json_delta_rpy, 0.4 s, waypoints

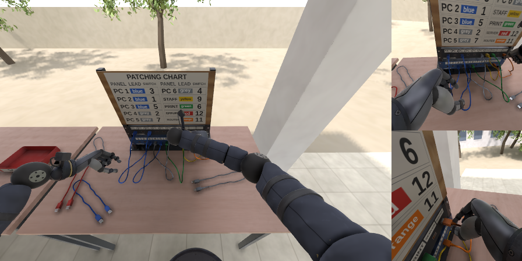R 650 -23 964, 65 0 -76, 0 -100 0, 0, tips 15 35 124, 16 57 126, 6 43 74, -10 40 66, -21 39 59. L 445 335 994, 9 -64 -77, -99 -14 0, 17, tips 15 -24 124, 15 -70 125, 7 -43 74, -10 -40 66, -21 -39 60. Base. Head 0 42. Camera 134 0 1471, 74 0 -67, 0 -100 0

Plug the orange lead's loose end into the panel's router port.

{"right": {"position": {"x": -0.3, "y": 0.1, "z": 0.4}, "rotation": {"roll": 0.0, "pitch": 0.7, "yaw": 0.0}, "thumb": {"thumb_x": 2.5, "thumb_y": 21.5, "thumb_z": -8.8}, "index": {"index_x": 4.3, "index_y": -22.9, "index_z": -10.5}, "middle": {"middle_x": 0.0, "middle_y": 0.0, "middle_z": -2.7}, "ring": {"ring_x": 0.0, "ring_y": 0.0, "ring_z": -3.0}, "little": {"little_x": 0.9, "little_y": 0.0, "little_z": -2.7}}, "left": {"position": {"x": 0.7, "y": -0.5, "z": 0.5}, "grip": 0.19, "thumb": {"thumb_x": 0.0, "thumb_y": 0.4, "thumb_z": 0.1}, "index": {"index_x": 0.1, "index_y": -0.2, "index_z": 0.0}, "middle": {"middle_x": -0.1, "middle_y": -0.2, "middle_z": 0.0}, "ring": {"ring_x": -0.1, "ring_y": 0.1, "ring_z": 0.0}, "little": {"little_x": -0.1, "little_y": -0.1, "little_z": -0.5}}, "base": {"forward": 0.1, "left": 0.0, "turn_left": 0.0}}
